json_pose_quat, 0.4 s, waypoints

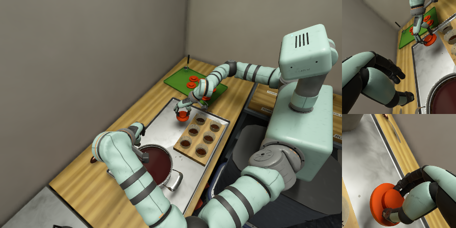R 510 56 107, 0 0 -100, 88 47 0, 34, tips 13 15 104, 18 61 106, 3 61 105. L 520 358 264, 10 -14 -98, -37 91 -17, 27, tips 12 -19 105, 17 -58 105, 4 -59 105. Base. Camera 246 563 772, 36 -54 -76, -84 -54 -2
{"right": {"position": [0.510, 0.056, 0.107], "rotation": [0.000, -0.513, -0.858, 0.001], "gripper": 0.034, "thumb": [0.013, 0.015, 0.104], "index": [0.018, 0.061, 0.106], "middle": [0.003, 0.061, 0.105]}, "left": {"position": [0.520, 0.358, 0.264], "rotation": [0.036, -0.194, 0.977, -0.081], "gripper": 0.027, "thumb": [0.012, -0.019, 0.105], "index": [0.017, -0.058, 0.105], "middle": [0.004, -0.059, 0.105]}, "base": [0.000, 0.000, 0.000]}

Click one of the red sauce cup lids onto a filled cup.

{"right": {"position": [0.450, 0.133, 0.108], "rotation": [0.002, -0.418, -0.909, 0.002], "gripper": 0.019, "thumb": [0.013, 0.028, 0.102], "index": [0.017, 0.054, 0.104], "middle": [0.003, 0.055, 0.104]}, "left": {"position": [0.521, 0.358, 0.264], "gripper": 0.026, "thumb": [0.012, -0.020, 0.105]}}
